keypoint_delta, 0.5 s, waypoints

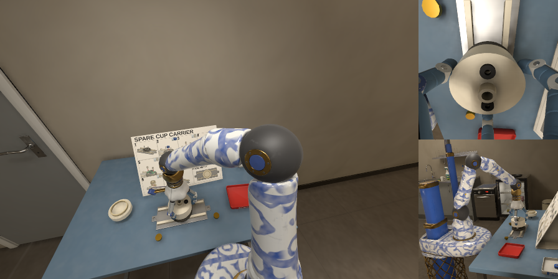R -124 599 337, 0 100 0, 31 0 95, 90, tips 0 -54 147, 46 25 147, -46 25 146. Base. Camera 678, 0 60 80, 100 0 0

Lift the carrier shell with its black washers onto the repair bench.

R455454474504501513495501485t500508500i485493499m515492499 B500500500
